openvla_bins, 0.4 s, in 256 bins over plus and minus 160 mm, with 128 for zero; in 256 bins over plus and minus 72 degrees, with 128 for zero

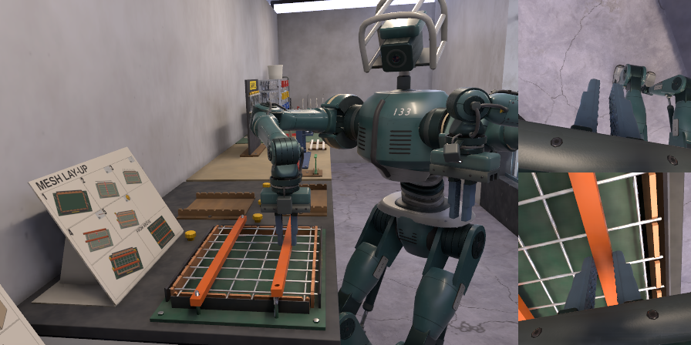R 66 156 968, 5 97 23, 99 -1 -15, 20. L 389 79 803, 4 97 22, -60 -15 79, 13. Base. Camera 436, -5 -97 -22

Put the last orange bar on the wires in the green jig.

126 130 128 128 129 128 0 128 128 128 128 128 128 30 128 128 128
